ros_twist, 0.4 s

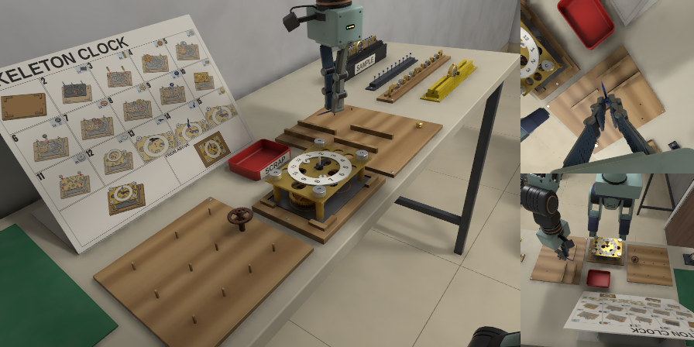R 534 -193 80, 0 -1 -100, 93 -37 0, 10. Base. Camera 130 451 396, 60 -60 -53, -75 -65 -11

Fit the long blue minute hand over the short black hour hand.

twist: {linear: {x: -0.100, y: 0.209, z: 0.041}, angular: {x: 0.00, y: -0.01, z: -1.30}}
gripper: {position: 0.008}
cmd_vel: {linear: {x: 0.000, y: 0.000}, angular: {z: 0.000}}
